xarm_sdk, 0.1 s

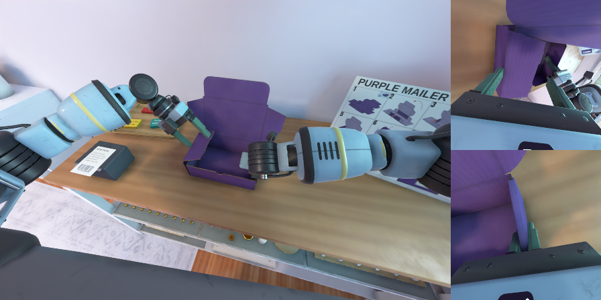R 536 -63 24, 52 -7 -85, -14 -99 0, 9. L 558 155 116, -8 -65 -76, -8 -75 65, 90. Base. Head 8 48. Camera 201 9 473, 66 9 -74, 13 -99 0
right.set_servo_cartesian([536.5, -63.3, 23.8, 179.9, -31.5, -7.7])
right.set_gripper_position(68)
left.set_servo_cartesian([557.6, 154.8, 116.2, 139.1, 0.6, -6.6])
left.set_gripper_position(692)
base.move(0.0, 0.0, 0.0)
head.move(7.5, 48.1)

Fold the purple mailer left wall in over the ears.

right.set_servo_cartesian([537.1, -60.2, 15.8, 179.9, -31.8, -7.9])
right.set_gripper_position(0)
left.set_servo_cartesian([557.8, 151.7, 99.1, 137.9, 0.7, -6.8])
left.set_gripper_position(711)
